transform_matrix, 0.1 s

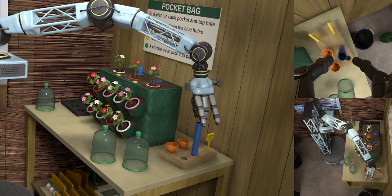R 665 -745 223, 12 -7 -99, -51 -86 0, 47, tips 0 -36 176, 30 124 157, 0 34 178, -30 125 157. Camera -540 -1615 682, 68 68 -27, 72 -68 11
matrix: 0.852 -0.509 0.120 0.665 -0.504 -0.861 -0.073 -0.745 0.141 0.002 -0.990 0.223; gripper: 0.047; thumb: 0.000 -0.036 0.176; index: 0.030 0.124 0.157; middle: 0.000 0.034 0.178; ring: -0.030 0.125 0.157

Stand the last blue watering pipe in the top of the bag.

matrix: 0.848 -0.516 0.120 0.667 -0.511 -0.856 -0.074 -0.745 0.141 0.002 -0.990 0.199; gripper: 0.041; thumb: 0.000 -0.034 0.176; middle: 0.000 0.030 0.177; ring: -0.030 0.124 0.158
